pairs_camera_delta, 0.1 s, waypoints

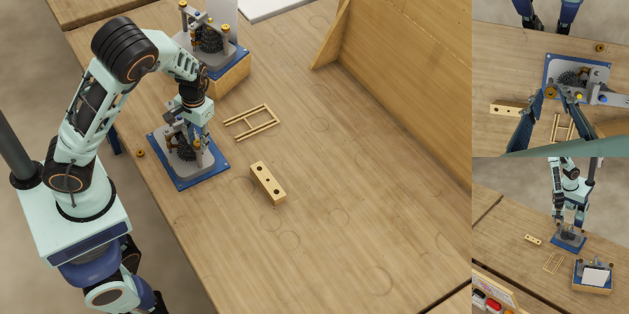R -114 -47 1417, -1 59 81, -81 -48 34, 37. Base. Camera 1301, 0 -58 -81

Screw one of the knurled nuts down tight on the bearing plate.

position x=+0 y=+0 z=+0 rotation rx=+0.0 ry=+0.1 rz=+0.2 grip=-37 | base forward=+0 left=+0 turn_left=+0.0
